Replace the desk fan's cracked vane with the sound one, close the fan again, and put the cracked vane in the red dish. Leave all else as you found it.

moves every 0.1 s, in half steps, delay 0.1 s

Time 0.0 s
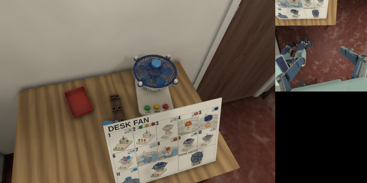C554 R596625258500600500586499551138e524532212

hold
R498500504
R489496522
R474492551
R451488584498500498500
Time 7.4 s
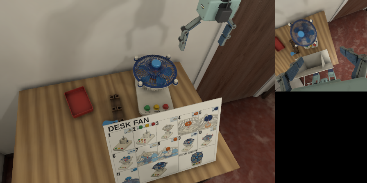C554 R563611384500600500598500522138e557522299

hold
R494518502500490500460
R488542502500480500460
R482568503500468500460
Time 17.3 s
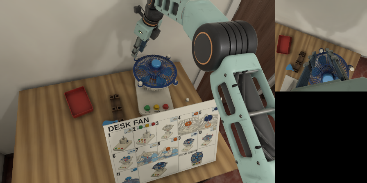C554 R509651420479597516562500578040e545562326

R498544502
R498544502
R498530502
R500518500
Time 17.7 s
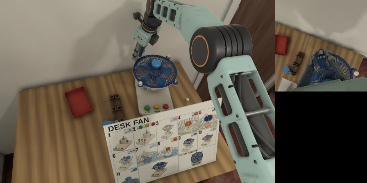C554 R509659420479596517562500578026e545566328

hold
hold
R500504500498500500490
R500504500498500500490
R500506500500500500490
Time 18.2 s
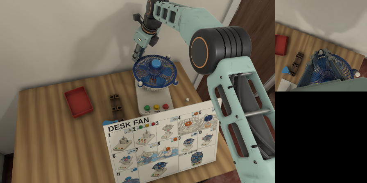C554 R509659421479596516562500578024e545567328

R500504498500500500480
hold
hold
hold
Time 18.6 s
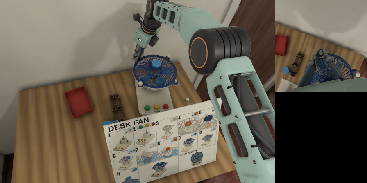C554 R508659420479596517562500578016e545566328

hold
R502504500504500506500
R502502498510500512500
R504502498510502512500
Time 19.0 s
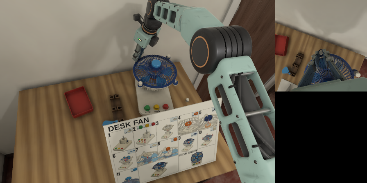C554 R509659420476595519562500579016e548562327

R502504498508500510500
hold
R500504500498500500500
R498500502490500488500
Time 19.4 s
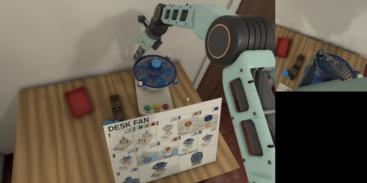C554 R509659420470592524562500578016e551559326

R496494504485500479500
R498484502
R498478500496500494500
R502482500500500500500
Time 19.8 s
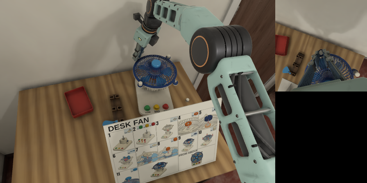C554 R508657421479596517562500578016e545565327

hold
hold
hold
R506480498
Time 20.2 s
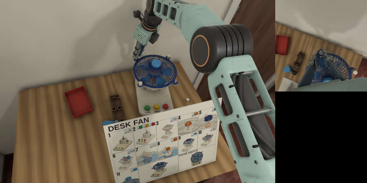C554 R509656421479596516562500578016e545565327

R520460497
R552452494
R582460489e537448485
R599470485
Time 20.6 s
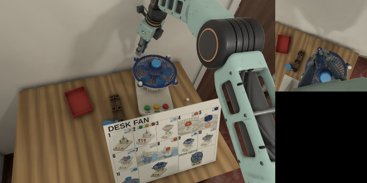C554 R517648419479596517562500578016e550555324

R603480485
R607500486
R607518484
R603532485
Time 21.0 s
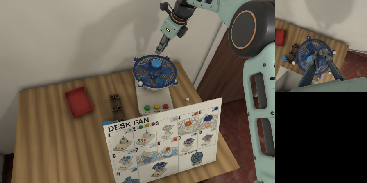C554 R540646416479596517562500578016e563548322

R601538485
R590554487
R578570489
R562586492
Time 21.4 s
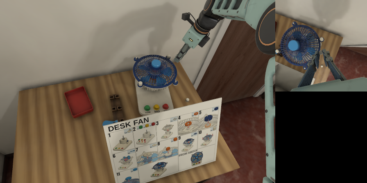C554 R561656413479596517562500578016e574551323

R550596492
R540598493
R536598495
R528592497
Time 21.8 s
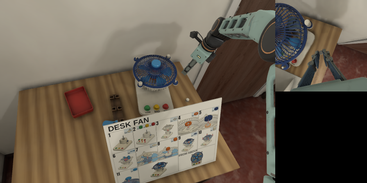C554 R572680411479597516562500578016e580563328

R520580497
R510562498
R504544500
R500530500
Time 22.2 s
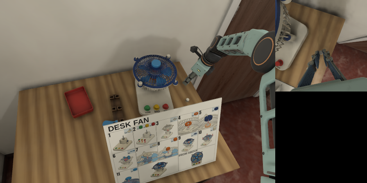C554 R575693411479597516562500578016e583573330

R500522498
R500512500
R500502500500500500520
hold
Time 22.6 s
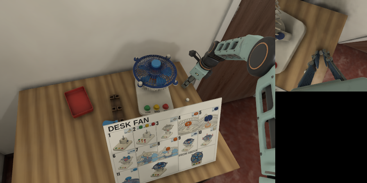C554 R575697411480596517562500578016e583575331

hold
hold
hold
hold
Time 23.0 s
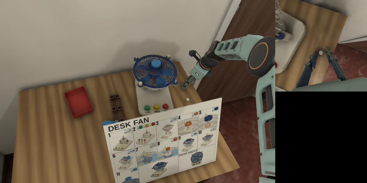C554 R575697411480596517562500578036e583575331

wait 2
R500480500
R498452502500504500504
R492420506500514500500
R484402505496524498500
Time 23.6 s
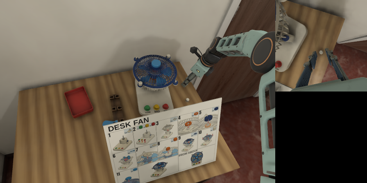C554 R575687411480596518566500575040e581567329

R474394509494536496500
R467390515494548496500
R463390517496556496500
R459398517496560498500
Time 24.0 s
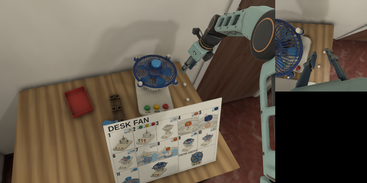C554 R568663414489597520587500549040e568552324

R453422520496568498500
R449450524498576498500
R447472526500580500500
R447486524500580500500
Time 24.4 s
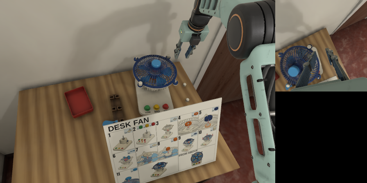C554 R557650419501598521600500494040e551550322

R449500524500576498500
R449508524500574498500
R461510519502558500500
R478508513502538500500
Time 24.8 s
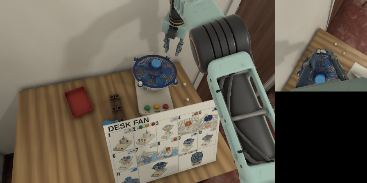C554 R547651424512598517584499445040e541563326

R490504508500520500500
hold
hold
hold
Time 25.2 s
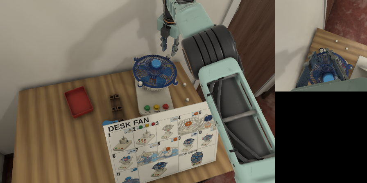C554 R545651425514598516578499438040e540568327

R502520498502500502486
R502542498
R502542500
R500530502
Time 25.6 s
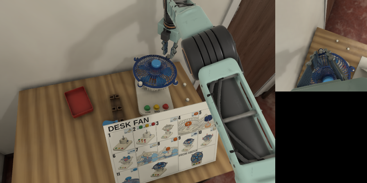C554 R546658424513598517578500438026e540569327

R500516500
hold
hold
R500504500500500500490
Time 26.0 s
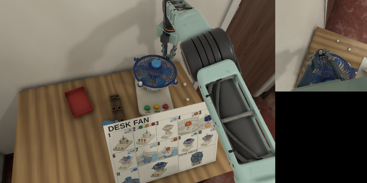C554 R546659425513598517578501438026e540570328

R500504500500500500490
R498504500500500500476
hold
hold
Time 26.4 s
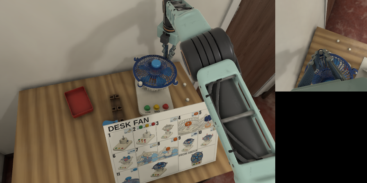C554 R546659425513598517578501438016e540570327

hold
hold
hold
R498502498504500496500
R498502498510500490500e461478477
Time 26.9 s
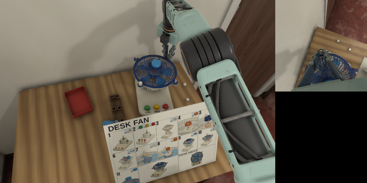C554 R546659425514597518578501438016e539569327

R498502496512500488500
R498502496510500490500
hold
hold
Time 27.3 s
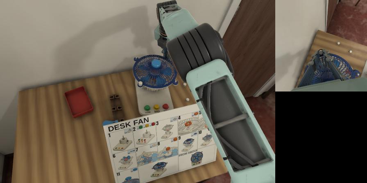C554 R545659424520594526578500438016e532565323

R502498502490500510500
R502492502481500515500
R502484502486500512500
R500478500
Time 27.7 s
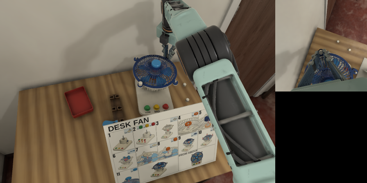C554 R546657425513598517578500438016e539569327

R500486500
hold
hold
hold
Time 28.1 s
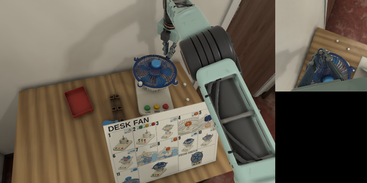C554 R546656425513598517578500438016e539568327

R506480494500496500500
R519464485500490500500
R543472461500478500500
R566496440498468500500
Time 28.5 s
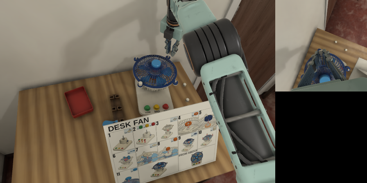C554 R550651420511598518584500445016e540558323

R570524432498464502500
R568552436498466500500
R558580444498470500500
R545592455500476500500
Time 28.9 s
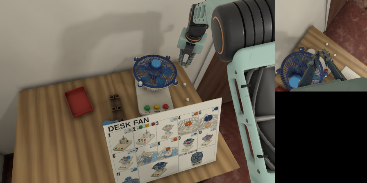C554 R565661407506598520595501468016e549546319

R539598461500478500500
R537602465500480500500
R531594473500486500500
R523586479500490500500
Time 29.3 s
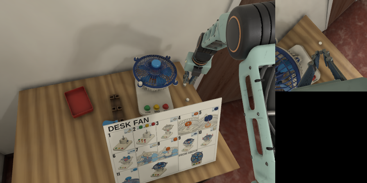C554 R574686399503598521599500483016e558552324

R512566488500494500500
R504550494500496500500
R500534498
R500524500
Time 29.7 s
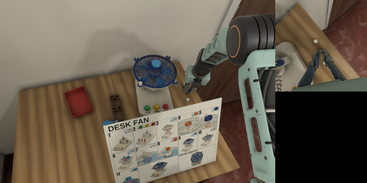C554 R575695398503598521599500486016e561559328

R500512500
R500504500500500500520
hold
hold
